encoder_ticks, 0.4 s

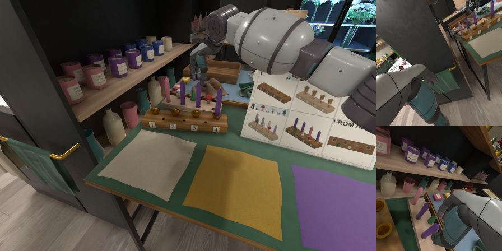R joints 127 21 -78 69 72 -67 23, 975 9 167, 0 0 -100, 90 43 0, 44, tips 21 26 153, 30 90 154, 6 90 154. L joints -2 55 75 129 82 -94 5, 409 599 154, 0 0 -100, -100 0 0, 119, tips 21 13 152, 30 -130 154, 6 -130 154. Torso joints 282. Base. Head 4 37. Camera 264 6 445, 80 6 -60, 7 -100 0
3488,2290,1163,2828,2865,1284,2309,44,21,26,153,30,90,154,6,90,154,2029,2674,2906,3517,2982,979,2105,119,21,13,152,30,-130,154,6,-130,154,282,0,0,2048,2093,2469

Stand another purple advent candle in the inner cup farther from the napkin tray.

3460,2295,1150,2839,2847,1313,2320,39,21,28,153,30,89,154,6,89,154,2029,2673,2905,3517,2981,979,2104,119,21,13,152,30,-130,154,6,-130,154,283,0,0,2048,2094,2469
